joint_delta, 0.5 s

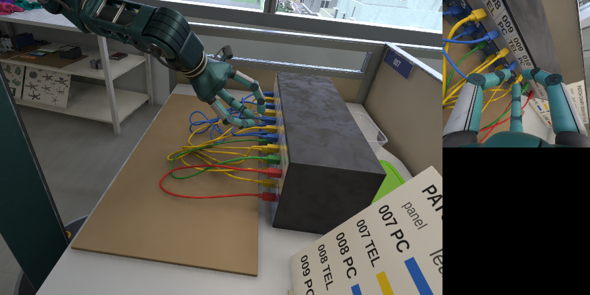R joints 66 -6 94 44 -79 14, 347 -306 164, 59 -55 -59, -37 -83 41, 24, tips 0 -20 152, 18 10 153, -18 10 152. Torso joints 830. Base. Camera -40 -687 442, 52 64 -57, 81 -59 7

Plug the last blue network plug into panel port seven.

R504496523499484510502t500498500i502500500m498501500 B500500500
